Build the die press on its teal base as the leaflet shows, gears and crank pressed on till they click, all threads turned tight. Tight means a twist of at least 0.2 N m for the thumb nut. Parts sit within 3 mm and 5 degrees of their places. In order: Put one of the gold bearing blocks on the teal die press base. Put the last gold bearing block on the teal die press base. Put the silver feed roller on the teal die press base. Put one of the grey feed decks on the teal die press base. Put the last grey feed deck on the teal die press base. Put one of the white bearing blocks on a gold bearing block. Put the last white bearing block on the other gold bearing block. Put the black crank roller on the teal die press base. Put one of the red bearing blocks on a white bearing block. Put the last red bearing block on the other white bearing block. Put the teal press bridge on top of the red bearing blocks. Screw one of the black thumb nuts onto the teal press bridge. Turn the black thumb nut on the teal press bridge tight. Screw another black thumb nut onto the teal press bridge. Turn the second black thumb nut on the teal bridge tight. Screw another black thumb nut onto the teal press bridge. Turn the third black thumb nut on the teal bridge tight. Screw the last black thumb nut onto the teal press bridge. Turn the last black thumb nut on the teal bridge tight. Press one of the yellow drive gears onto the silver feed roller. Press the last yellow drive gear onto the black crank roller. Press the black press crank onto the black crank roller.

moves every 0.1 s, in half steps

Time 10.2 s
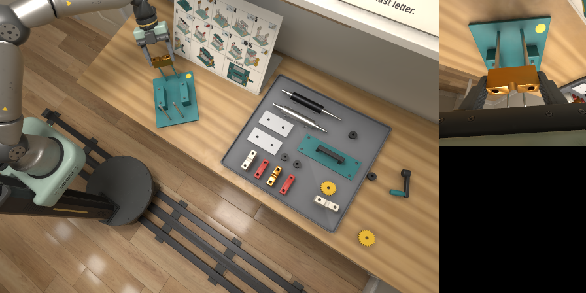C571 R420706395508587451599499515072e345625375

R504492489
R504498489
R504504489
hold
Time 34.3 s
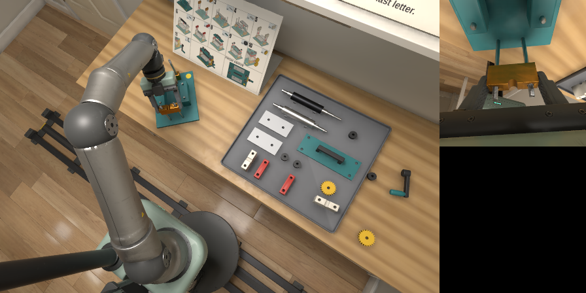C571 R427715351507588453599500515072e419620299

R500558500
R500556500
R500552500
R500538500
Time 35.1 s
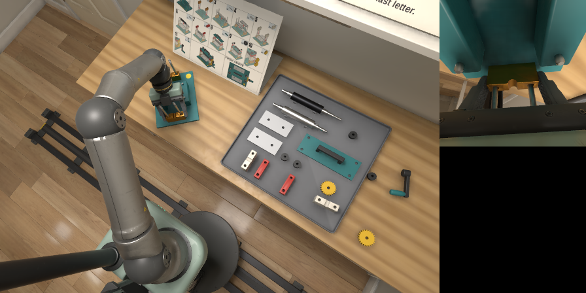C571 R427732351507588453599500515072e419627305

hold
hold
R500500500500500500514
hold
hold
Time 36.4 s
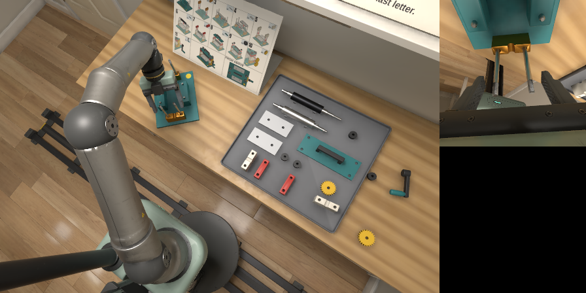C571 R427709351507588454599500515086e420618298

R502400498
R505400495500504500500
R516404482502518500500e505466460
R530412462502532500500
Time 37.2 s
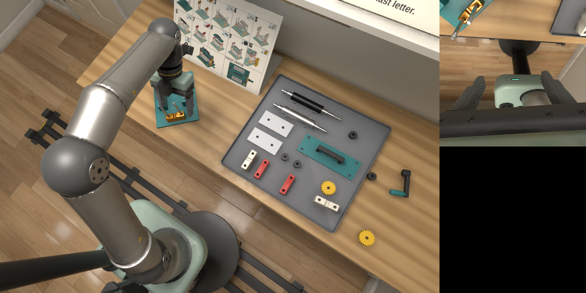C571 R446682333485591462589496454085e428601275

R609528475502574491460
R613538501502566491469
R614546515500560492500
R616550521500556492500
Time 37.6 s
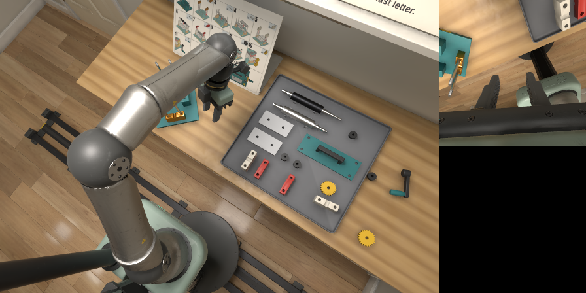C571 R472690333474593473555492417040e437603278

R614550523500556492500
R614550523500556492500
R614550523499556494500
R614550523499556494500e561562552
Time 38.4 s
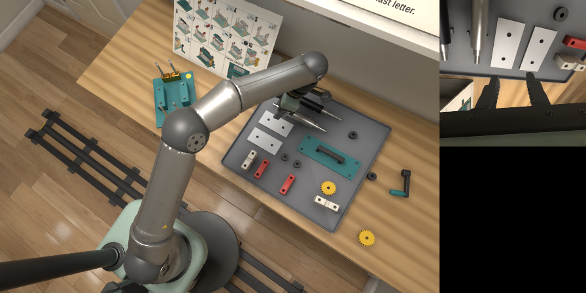C571 R523712343470595495470485406040e465630298

R606550523495552497500
R595550519495546497500
R558546513497528497500
R522540507500512498500
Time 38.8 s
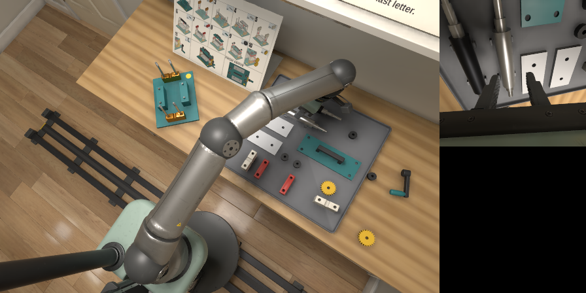C571 R540723346470595500445483418040e481649299

R503522505
R500506502502500500500
hold
hold
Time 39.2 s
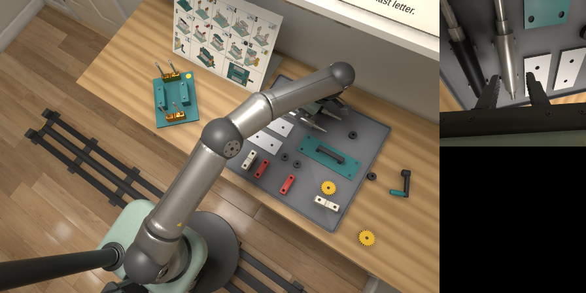C571 R540724346470596501444483419040e482650300

hold
hold
hold
R498500502
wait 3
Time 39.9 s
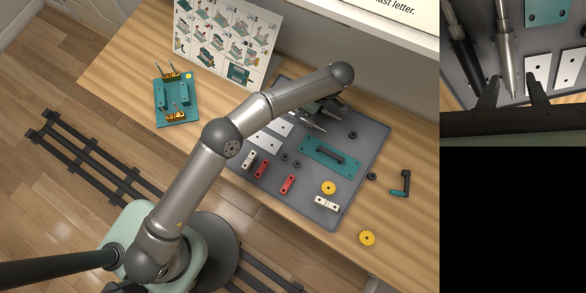C571 R540724347470596501444483419040e482650300

R500514498
R500528498
R498538500500498500500
R498540502
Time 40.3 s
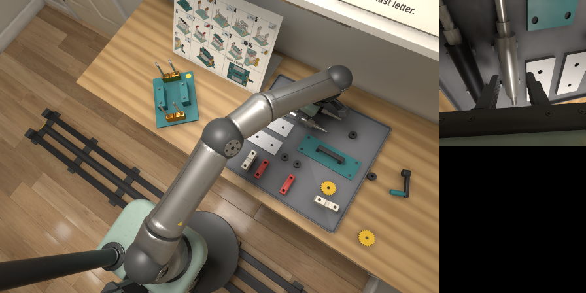C571 R540730346470596501445483418040e482652300

R500536500
R502528500
R500516500
hold
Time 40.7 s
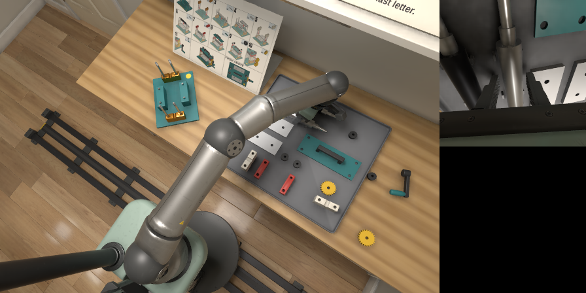C571 R540736347470596500445483418040e483655301

hold
hold
R500500500500500500477
hold
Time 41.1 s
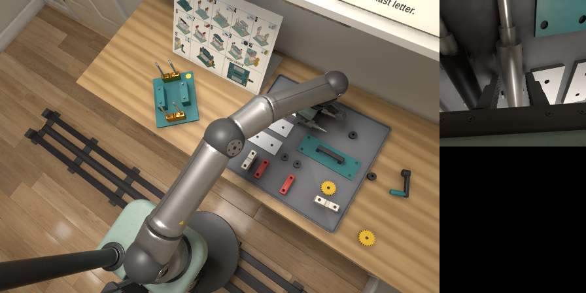C571 R540736347470596500445483418029e483654301

hold
hold
R502498500
R500484500
R494464499500496500500
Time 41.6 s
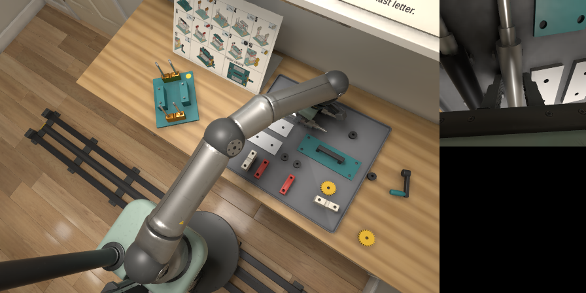C571 R540734346470596500445483418030e483654301

R469438499502484500500
R442422497502472500500
R415424497502460498500e421418506
R399434497502452500500
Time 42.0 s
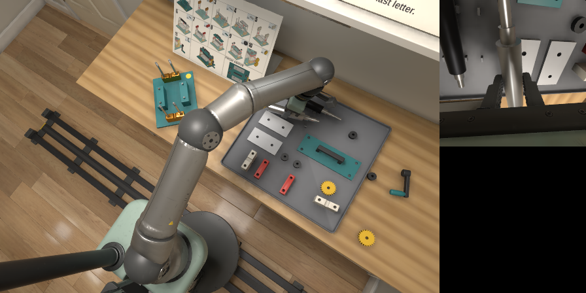C571 R525720346472596495467485407030e471640302

R389440499502448500500
R390440496504446499500
R388440497504446501500
R390440496502446502500
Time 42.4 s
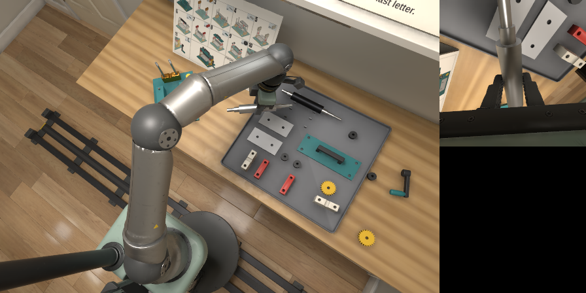C571 R501708345477596487507488401030e453623297

R393442498502448502500
R391442498504448501500
R391440498503446503500
R391440498503446503500
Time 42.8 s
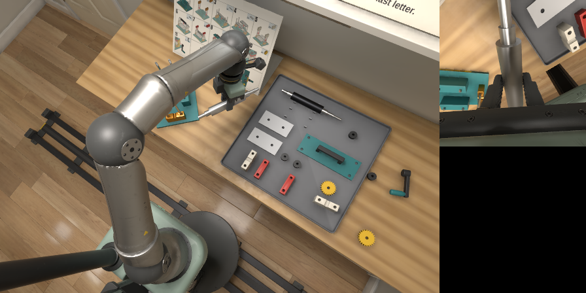C571 R477696345482597481546491412030e439610288

R391442498503448503500
R389442499503446503500
R392446511503444503500
R392454523503440503500
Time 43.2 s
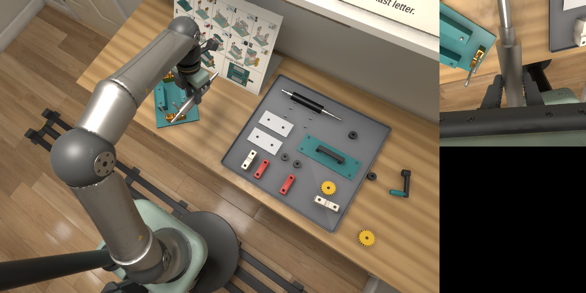C571 R452685346490597477579494438030e429603279

R397466544501436504500e464508512
R406476565501434504500e466524539
R418496580501434506500
R429514586501438506500
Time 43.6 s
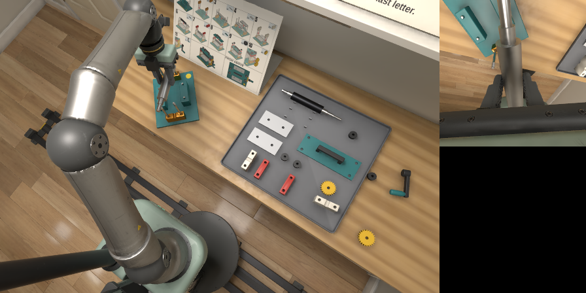C571 R433682361499597475599498485030e422608286

R442540579501448504500
R455562562501458504500
R472576539500472502500
R486584522500486502500
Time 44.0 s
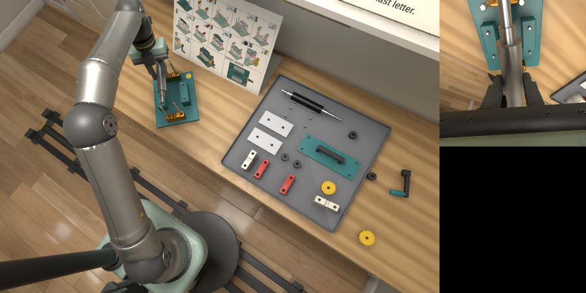C571 R424698374504597475599500513030e419619299

R494584510
R500582502500500500500
R502582500
R502578498
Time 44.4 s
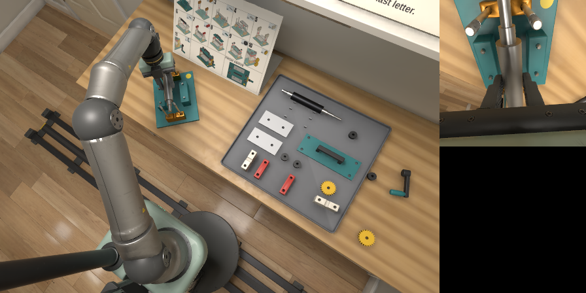C571 R424717374504597475599500514030e419626304

R500560498
R500538500
R502516500
hold
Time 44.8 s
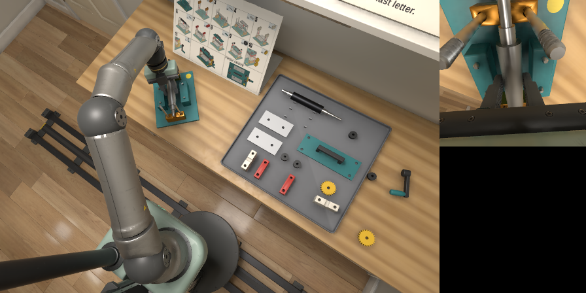C571 R424726374504597475599500514030e418629307

hold
hold
hold
R500496498500498500500e492500500
R498502498
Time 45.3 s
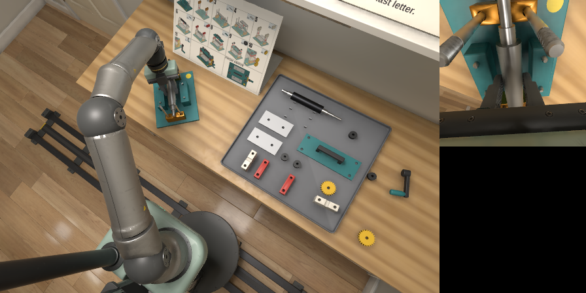C571 R424725374504597476599500515030e418629307

R498508498
R502510500
R502510500
R500504500
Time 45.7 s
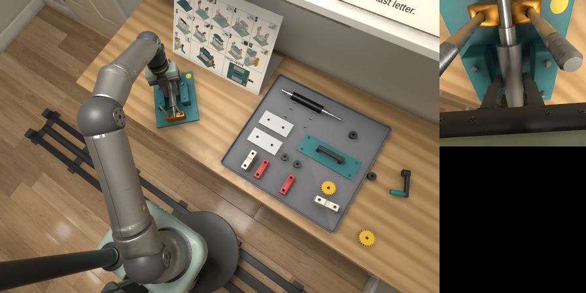C571 R424729374504597476599500515030e417630308

hold
hold
R500500500500500500510
R500500500500500500508
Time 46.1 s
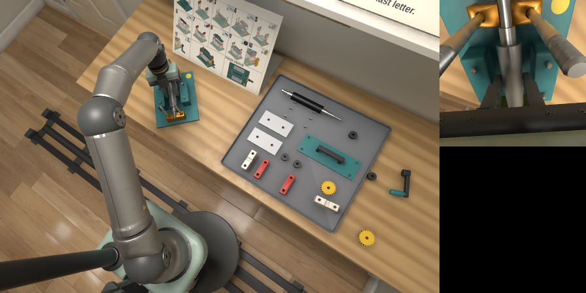C571 R424729374504597476599500515040e417630308

hold
hold
R500492498
R500478498
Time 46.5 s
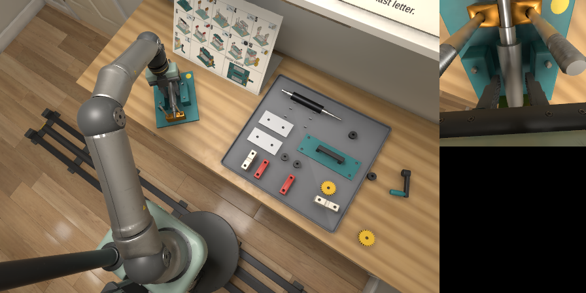C571 R424728374504597476599500515038e417630308

R502454500
R504428499
R513414493500496500500
R526410486502492500500
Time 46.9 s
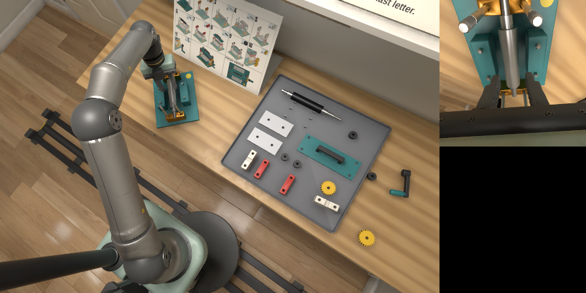C571 R425714373504597476599500516038e419624303

R544416476502488502500
R562430465504484501500
R580450457506480501500
R591468450507474503500
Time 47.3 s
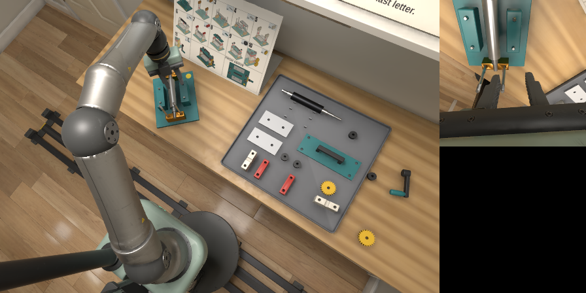C571 R438698366506598480596500528038e424612292

R599486447507472503500
R601500446507472503500
R600508444507472505528
R600516444507474505500e530478462
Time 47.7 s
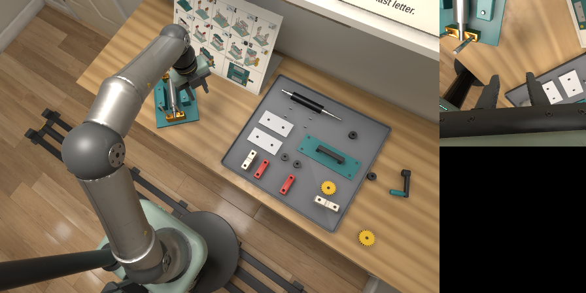C571 R460698353507599488587500548055e433604281

R599524447507474503500
R595534448507474503500
R595540448505474505500
R593546448505474505500
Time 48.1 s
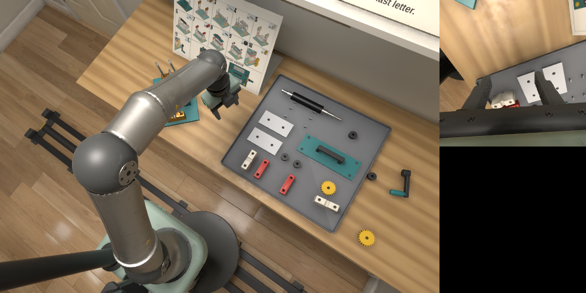C571 R482705341505600494576500565066e441602275

R591552450505474505500
R589554451505476505500
R584554454505478505500
R576554456505478505500
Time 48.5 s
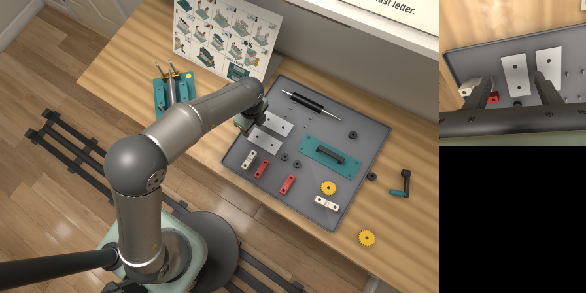C571 R502717330502600498562500578066e454605275

R556548467503484503500
R529540483502492502500
R507526496
R502512500
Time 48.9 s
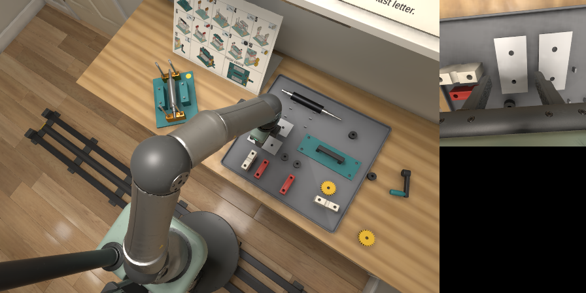C571 R509726326500600500556500583066e461609276

hold
hold
hold
R500512500
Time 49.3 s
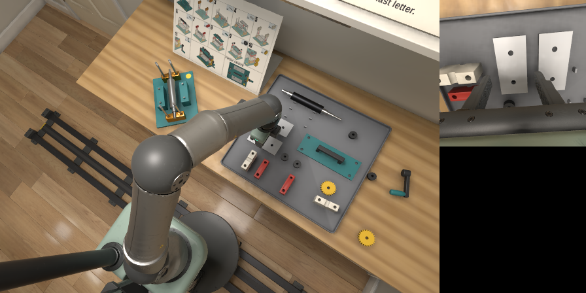C571 R510726326500600501556499583066e462609276

R500526500
R500538498498500500500
R500542498
R498536500
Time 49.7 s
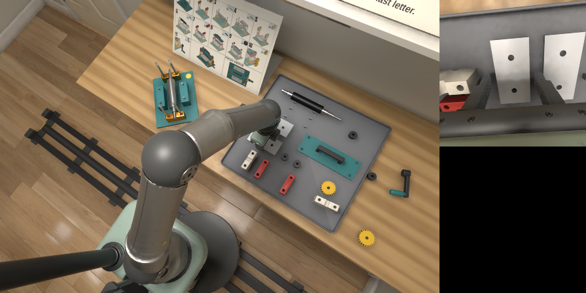C571 R510735325500600500556500583066e464612279

R500526500
R500514498
R500506500
hold
hold
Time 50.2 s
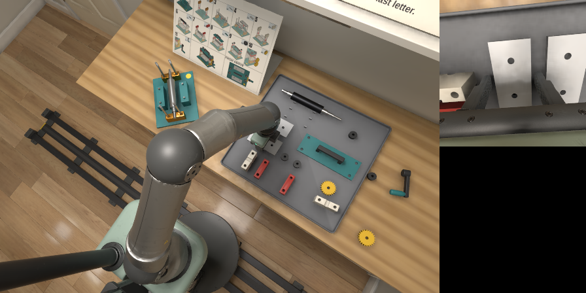C571 R510737325500600500556500583066e466614280

R500498500500500500477
hold
hold
hold
R500498500
